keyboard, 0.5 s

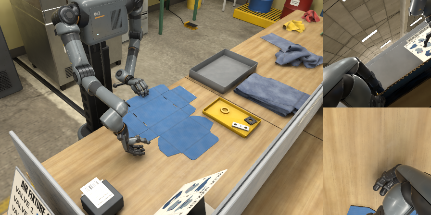R -29 922 789, 92 37 13, -37 93 -6, 48, tips 17 15 123, 26 79 125, 6 79 125, -15 79 121. L -57 954 1215, 58 54 -61, -40 84 37, 0, tips 17 -34 122, 24 -49 123, 6 -50 122, -13 -50 121. Base. Camera 1804, 4 65 76, 100 -5 0

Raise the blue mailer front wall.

L> d9 r43 s8 i7 e2 j17 thumb 0 -1 0 ring -1 -2 0
